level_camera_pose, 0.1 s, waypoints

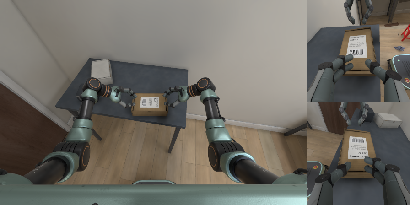R 75 630 462, -75 64 16, 1 -22 97, 30, tips 0 -27 146, 12 21 146, -12 21 147. L -119 630 456, 75 64 13, -2 22 -98, 27, tips 0 24 146, 12 -21 147, -12 -20 146. Base. Head 0 55. Camera 1522, 0 82 57, 100 0 0
R519658366425564516501478597030t500500500i500500500m500500500 L470658364575564513498522402027t500500500i500500500m500500500 B500500500 E500500

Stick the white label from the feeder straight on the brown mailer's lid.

R533645364425564515501478598027t500503499 L456646360576564512497523403027t500499500 E504500
